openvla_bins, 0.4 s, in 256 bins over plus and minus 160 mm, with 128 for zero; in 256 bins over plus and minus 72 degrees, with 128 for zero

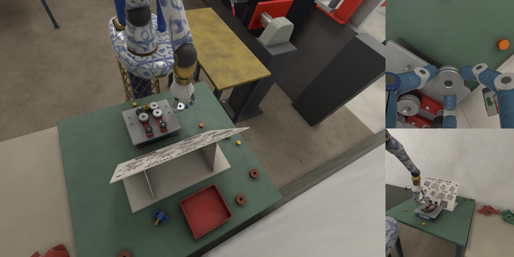R -52 -96 779, -12 52 84, 54 75 -39, 34, tips 0 -26 146, 20 11 145, -22 13 146. Base. Camera 725, 12 -51 -85

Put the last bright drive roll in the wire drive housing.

58 122 104 127 131 133 34 128 128 128 128 128 128 128 128 128 128 128 128
